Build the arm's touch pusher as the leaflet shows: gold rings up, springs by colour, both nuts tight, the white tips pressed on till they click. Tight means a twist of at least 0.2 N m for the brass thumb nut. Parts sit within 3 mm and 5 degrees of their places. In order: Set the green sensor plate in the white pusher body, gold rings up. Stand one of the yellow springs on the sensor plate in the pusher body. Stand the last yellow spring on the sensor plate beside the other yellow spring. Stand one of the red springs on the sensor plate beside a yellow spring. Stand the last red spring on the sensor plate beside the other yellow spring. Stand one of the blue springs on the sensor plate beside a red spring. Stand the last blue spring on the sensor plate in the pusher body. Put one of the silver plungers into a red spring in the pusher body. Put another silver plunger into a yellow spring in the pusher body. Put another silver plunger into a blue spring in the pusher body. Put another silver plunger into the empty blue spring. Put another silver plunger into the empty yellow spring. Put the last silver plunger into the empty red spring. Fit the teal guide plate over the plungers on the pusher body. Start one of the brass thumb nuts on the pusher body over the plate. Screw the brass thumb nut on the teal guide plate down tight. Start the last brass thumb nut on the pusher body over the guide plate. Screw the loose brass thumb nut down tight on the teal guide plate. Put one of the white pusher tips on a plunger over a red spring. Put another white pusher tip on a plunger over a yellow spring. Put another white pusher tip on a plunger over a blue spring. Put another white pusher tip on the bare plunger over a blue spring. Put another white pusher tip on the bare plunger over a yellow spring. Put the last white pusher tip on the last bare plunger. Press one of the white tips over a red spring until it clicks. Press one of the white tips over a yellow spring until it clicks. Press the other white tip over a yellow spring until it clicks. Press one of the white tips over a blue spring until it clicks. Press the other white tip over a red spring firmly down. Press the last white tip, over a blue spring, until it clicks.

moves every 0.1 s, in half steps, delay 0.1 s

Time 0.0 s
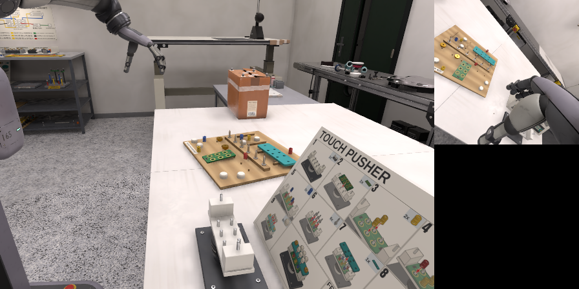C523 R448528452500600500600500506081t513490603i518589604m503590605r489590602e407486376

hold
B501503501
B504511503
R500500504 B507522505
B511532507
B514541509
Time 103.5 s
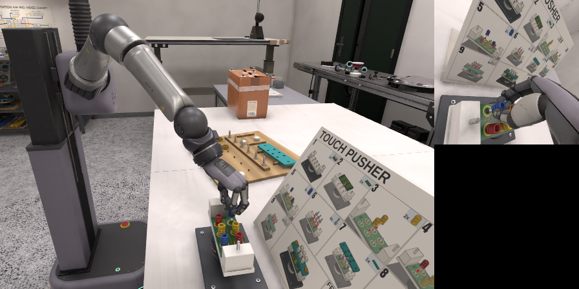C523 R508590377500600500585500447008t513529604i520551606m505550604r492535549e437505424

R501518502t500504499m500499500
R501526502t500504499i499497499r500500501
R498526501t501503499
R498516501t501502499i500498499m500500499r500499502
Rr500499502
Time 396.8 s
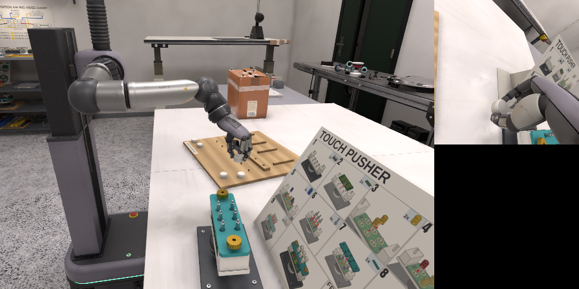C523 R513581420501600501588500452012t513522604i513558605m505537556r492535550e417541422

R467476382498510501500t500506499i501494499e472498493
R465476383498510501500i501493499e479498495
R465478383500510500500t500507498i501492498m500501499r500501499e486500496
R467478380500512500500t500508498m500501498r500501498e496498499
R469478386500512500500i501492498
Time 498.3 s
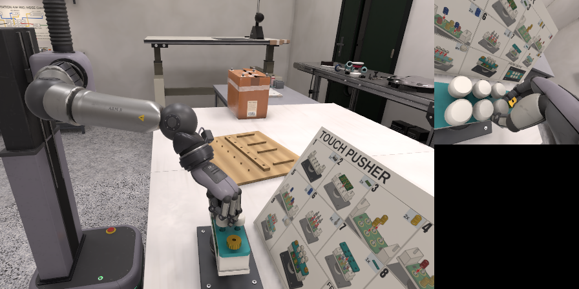C523 R503583360500600500581500441012t513522605i513556606m505537556r492534550e412535395

R499490503m500500498r500500498
R499490503
Rm500501498r500501498
hold
hold
Rt500508498i501493498
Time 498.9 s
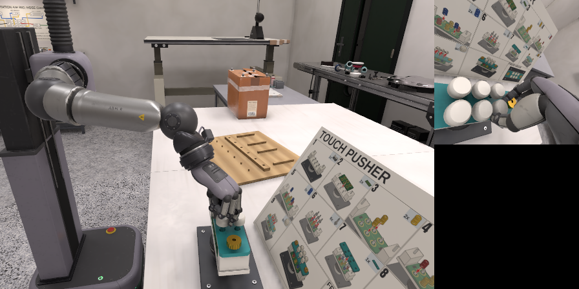C523 R503583360500600500581500441012t513522605i513556606m505538553r492535548e412535395

Rt500501500i500499500m500500501
Rt500499500i500501500
Rt500498500i500503500
Rt500497500i500504500
Rt500496500i500504500m500499501r500499502
Rt500498500m500499504r500499504
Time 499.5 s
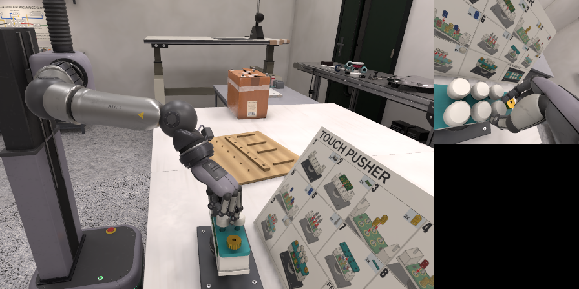C523 R503582360500600500581500441018t513518605i513560606m505538554r492535548e412535395

Rm500500505r500499505
Ri500500499m500500505r500500505
Rm500500504
Rr500500502
Rm500500502
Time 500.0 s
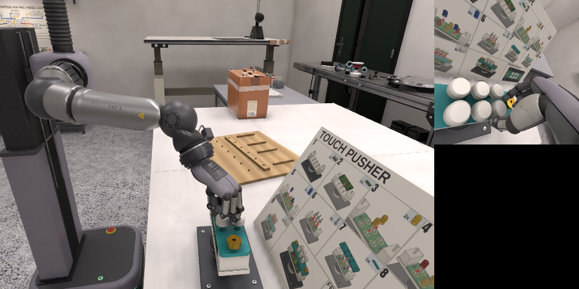C523 R503582360500600500581500441020t513517605i513562605m505537561r492534554e412535395

R498492507r500500501
R497480516t500501499
R495474529
R494482544
R495500546
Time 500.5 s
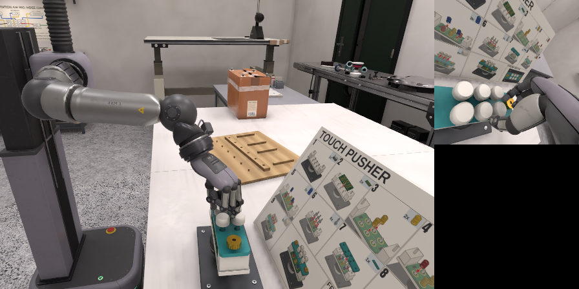C523 R503579364500600500581500441019t513518604i513562605m505537562r492534555e410535394

R496520531
R496528514
R498520505
R499508503
hold
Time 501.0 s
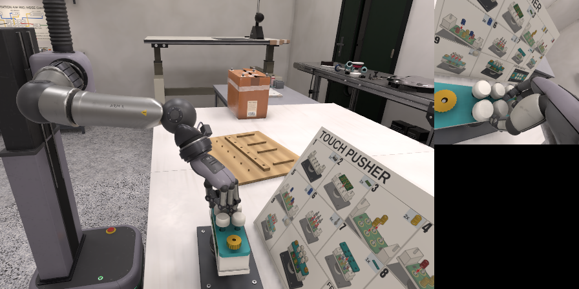C523 R502583368500600500581500441018t513518604i513561605m505537562r492534555e408537393

hold
Ri500499501
hold
Rt500504500i500496500
Ri500494500
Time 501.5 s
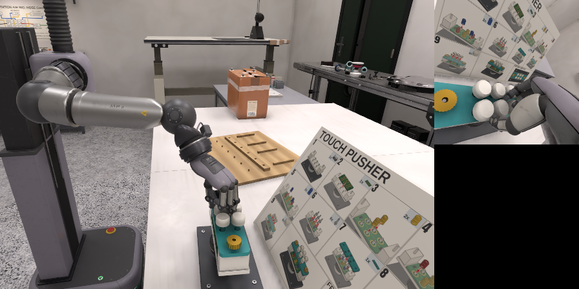C523 R502584368500600500581500441017t513519604i513560606m505537562r492534555e408537393

Ri500494500
Rt500499500i500497500
Rt500503500i500496499
Rt500508498i501492497m500500498r500500498
Rt501513497i502490497m500500497
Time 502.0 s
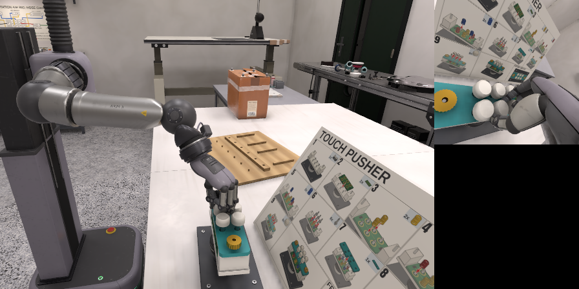C523 R502584368500600500581500441013t513520604i513556605m505537562r492534555e408537393

Rt501512497r500500497
Rt501512497i501490497m500500497
R499494503r500500498
R501492502m500500497r500500498
R501490502
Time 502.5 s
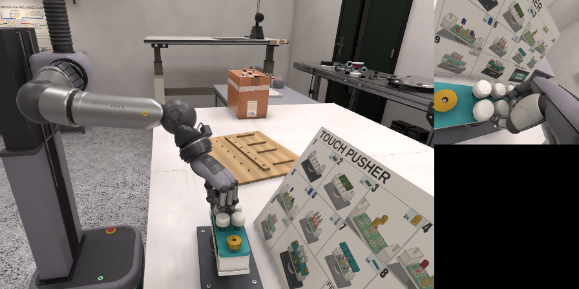C523 R502584368500600500581501441012t513521604i513555605m505537557r492534551e408537393

R499488503m500500497r500500498
hold
Rm500500498r500500498
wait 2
Rt501507499i501494499
Rt500501500i500499500
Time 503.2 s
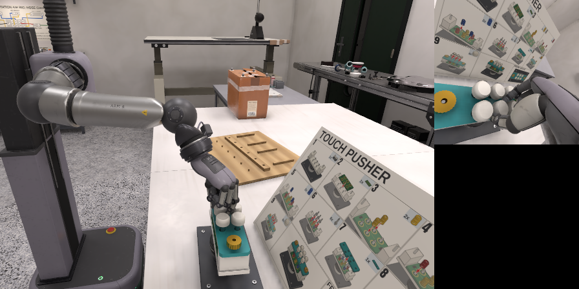C523 R502583368500600500581500441012t513521604i512556605m506537554r492534548e408536393

Rt500499500i500501500r500500501
Rt500497500i500502500
Ri500502500
Rt500498500
Ri500502500m500500503r500500502
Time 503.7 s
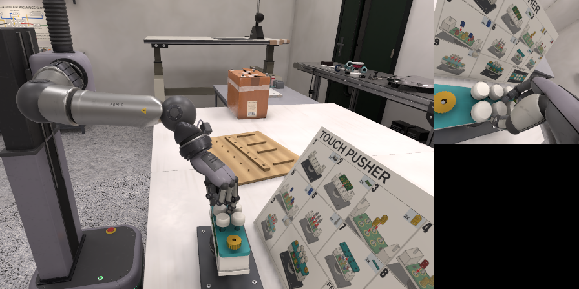C523 R502582368500600500581500441017t513519604i512559605m506537554r492534549e408536393

Ri500502500m500500505r500500504
Rm500499506r500500504
Rm500500505r500500504
Rm500500504
Rm500500502
